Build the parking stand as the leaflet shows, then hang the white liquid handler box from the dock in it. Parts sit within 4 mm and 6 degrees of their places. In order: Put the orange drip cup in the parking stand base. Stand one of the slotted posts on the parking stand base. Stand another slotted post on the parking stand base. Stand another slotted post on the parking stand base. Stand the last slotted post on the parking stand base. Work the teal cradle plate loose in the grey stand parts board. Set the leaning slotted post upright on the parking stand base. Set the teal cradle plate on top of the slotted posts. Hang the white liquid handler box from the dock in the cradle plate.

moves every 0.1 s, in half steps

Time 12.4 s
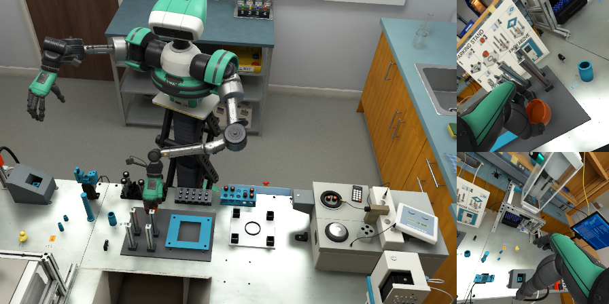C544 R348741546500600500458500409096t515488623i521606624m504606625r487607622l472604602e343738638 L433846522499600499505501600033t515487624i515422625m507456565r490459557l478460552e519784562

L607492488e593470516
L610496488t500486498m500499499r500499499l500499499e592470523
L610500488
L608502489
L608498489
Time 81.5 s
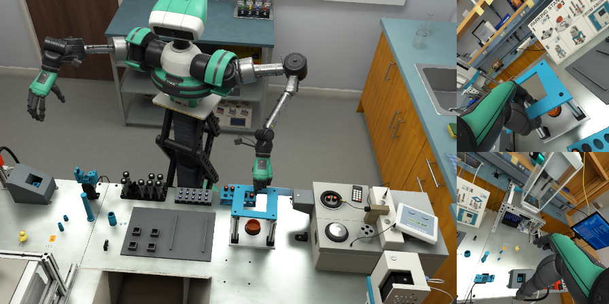C544 R349741545500600500458500409096t515488623i521606624m504606625r487607622l472604602e343737639 L538821526499600491506509599014t514474624i516435626m507455562r490457556l478458551e577738622

L499514501
L500512500501500499500
L500508500503500500500
L500504500503500500500
hold
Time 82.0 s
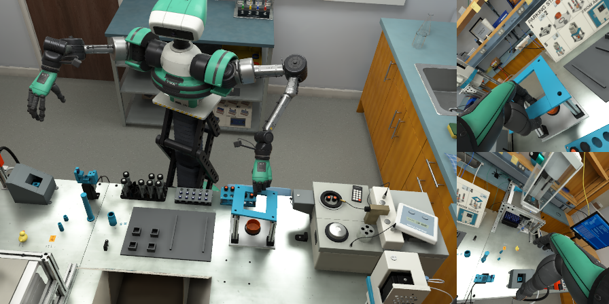C544 R349741545500600500458500409096t515488623i521606624m504606625r487607622l472604602e343737639 L538823526500600493506507600014t514475624i516436626m507455562r490457556l478458551e577739620

hold
L500488500
L500478500
L500474500t504480494i503521493
L500476500
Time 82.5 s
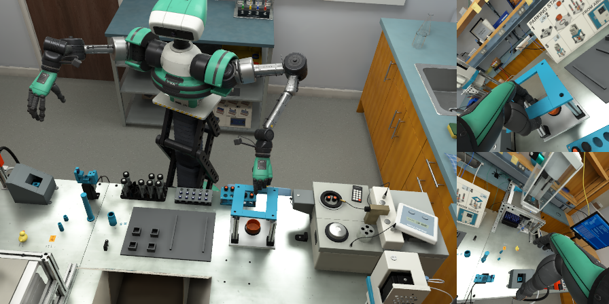C544 R349741545500600500458500409096t515488623i521606624m504606625r487607622l472604602e343737639 L538820526500600493506507600015t514475624i516435626m507455562r490457556l478458551e576737621

L497484500501498496500
L497494500502494494500
L499498499502494494500
L499500499502494494500
L499502501501496493500
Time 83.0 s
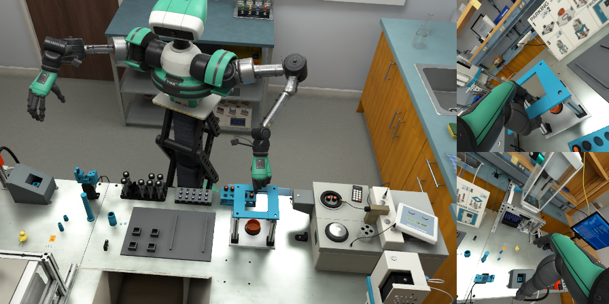C544 R349741545500600500458500409096t515488623i521606624m504606625r487607622l472604602e343737639 L537819526506600496502504600014t515474624i516434626m507455562r490457556l478458551e576738620

L499500501500498494500
L499498501500498497500
L499498499501498499500
hold
hold
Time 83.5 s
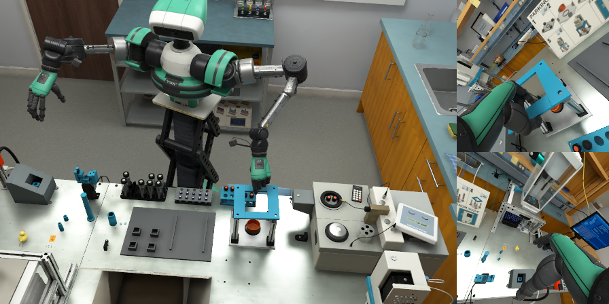C544 R349741545500600500458500409096t515488623i521606624m504606625r487607622l472604602e343737639 L537819526508600497501503600014t515474624i516434626m507455562r490457556l478458551e576738618

hold
L501492501497500500500
L500488503496502502500
L500494503493504505500
L501502501492504506500
